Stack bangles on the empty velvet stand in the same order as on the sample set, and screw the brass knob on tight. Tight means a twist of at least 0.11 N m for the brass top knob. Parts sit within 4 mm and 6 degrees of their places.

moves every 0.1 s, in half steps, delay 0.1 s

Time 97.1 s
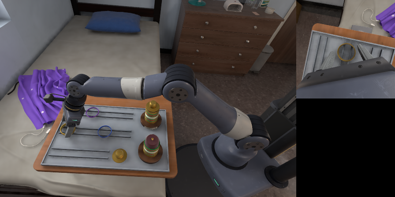C548 R422654341459589479455500589074e528582341

R503504500
hold
R502498501
R502498501502500501492
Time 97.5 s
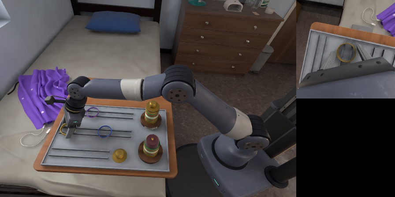C548 R422655341459589479455500589070e528582341

hold
R501498498499500502492
hold
R502498501
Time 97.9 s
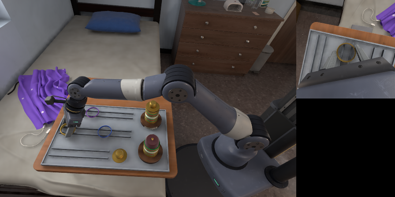C548 R422655341458589479455500589059e528582341

hold
R502498501500500500493
R503498500
R503498500500500500504
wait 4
R510478498
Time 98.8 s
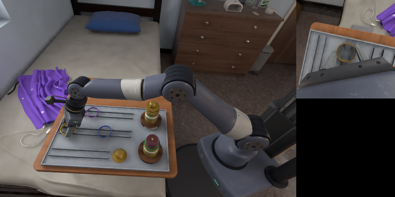C548 R422655341458589479455500589059e528582341

R522460495
R553454488
R582462481
R598462476
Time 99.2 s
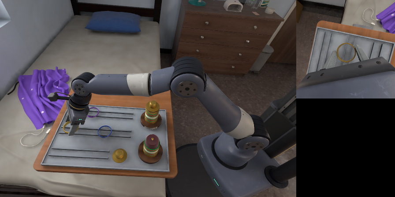C548 R432647338458588479455500589059e537569340

R601466476
R601468476
R601468476
R598470476
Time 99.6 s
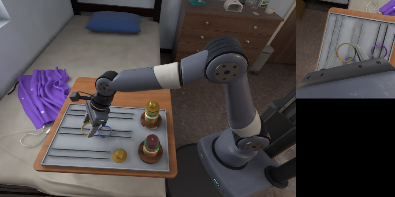C548 R454640333458588480455499590059e555552336

R598470476
R600468478
R600468478
R598468476500500497500
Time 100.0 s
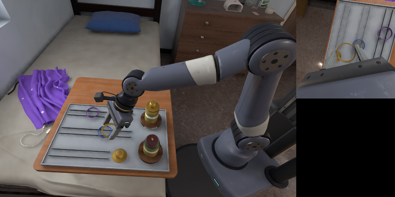C548 R476633328458588480455499589059e575543333

R598470476
R598470476
R598470476
R592472479
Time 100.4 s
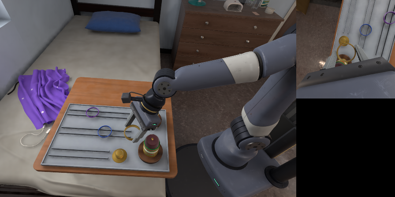C548 R495628323458589480455500590059e592539331

R582480481
R557496487
R531510494
R512510497
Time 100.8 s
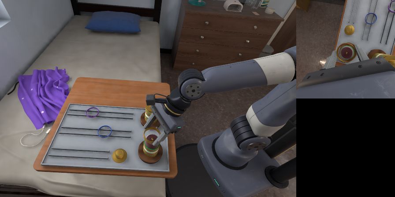C548 R510626320459589480455500590059e611538330

hold
R500500500
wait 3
R499500502
hold
R499500502
hold
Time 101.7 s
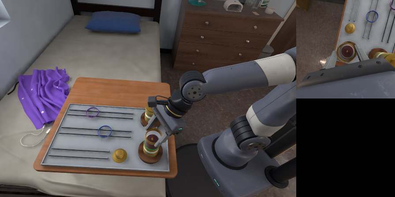C548 R511626320459589480455500589059e611538330

hold
R497512500
R497526500
R497532500
R500528500
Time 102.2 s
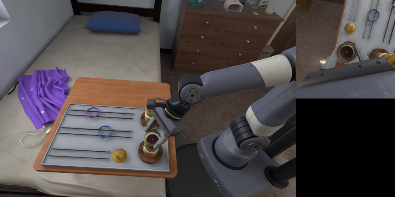C548 R510631320459589480455500589059e608538330

R502526501
R502520501
R500510500
hold
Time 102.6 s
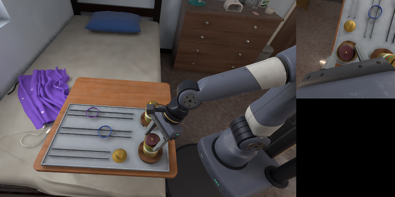C548 R510635320459589480455500590059e606538330

hold
R502500501
R502500501500500500515
hold
hold
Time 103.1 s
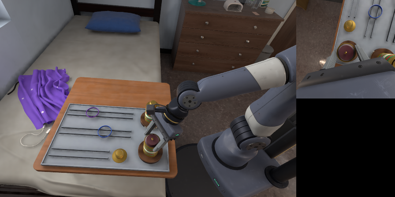C548 R510635320459589480455500590070e606538330

hold
hold
hold
R497480500500492500500
R494460498501480498503
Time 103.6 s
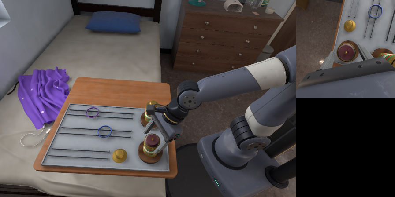C548 R510634319459589479453500588074e606538330

R487452494505454494500
R481456492508426491492
R478470492509412489500
R478482492510408490492
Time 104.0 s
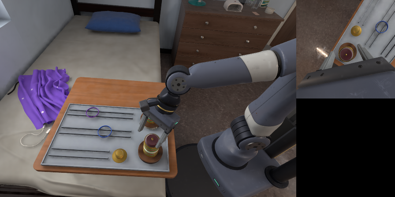C548 R507625318478592468418500557069e598538331

R478490492511408493500
R478494495512408497500
R476498498514408498500
R476500498513408500496
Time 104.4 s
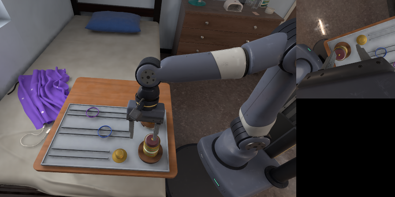C548 R502623317503595470400500491067e580541331

R474504500513408503500
R473504502512408504497
R472506500509408508500
R472508500508410509500
